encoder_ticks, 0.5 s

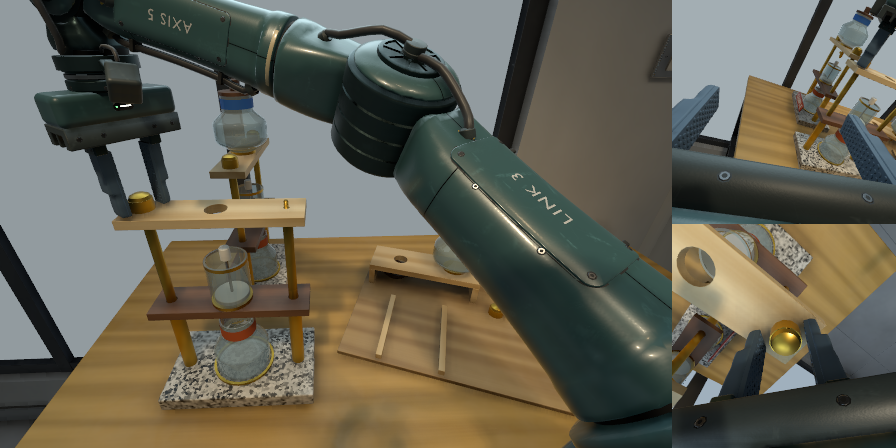R joints 116 0 -91 46 -71 107 -158, 530 -6 304, 0 0 -100, -46 89 0, 36. L joints -1 34 37 142 -99 65 -1, 399 275 269, 84 -54 -7, -52 -84 16, 110. Torso joints 257. Base. Head -28 29. Camera 110 -43 463, 78 -41 -48, -47 -88 0
3366,2049,1018,2577,1245,3267,252,36,2040,2431,2473,3667,917,2784,2041,110,257,0,0,2048,1729,2372

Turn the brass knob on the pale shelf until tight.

3367,2050,1019,2579,1246,3266,252,19,2040,2431,2473,3668,916,2784,2042,110,257,0,0,2048,1731,2373
